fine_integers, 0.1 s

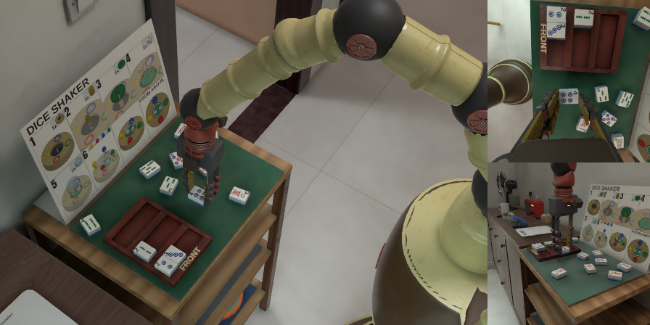R 628 70 85, 1 0 -100, 100 -5 1, 41. Camera 197 887 1396, 23 -56 -79, -90 -42 4
62840,7006,8502,22722,21606,139,4109

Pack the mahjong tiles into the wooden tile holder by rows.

62061,12208,8503,23251,21156,96,3532
